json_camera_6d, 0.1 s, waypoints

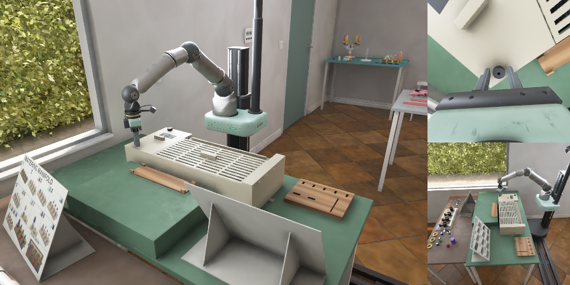R -349 -2 1412, 2 92 40, 34 37 -87, 38. Base. Camera 688, -2 -92 -40
{"arm": {"position": [-0.349, -0.002, 1.412], "rotation": [0.940, -0.156, 0.302, 0.339, 0.366, -0.866], "gripper": 0.038}, "base": [0.000, 0.000, 0.000]}

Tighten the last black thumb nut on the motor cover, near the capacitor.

{"arm": {"position": [-0.348, -0.002, 1.412], "rotation": [0.943, -0.153, 0.295, 0.331, 0.368, -0.869], "gripper": 0.020}, "base": [0.000, 0.000, 0.000]}
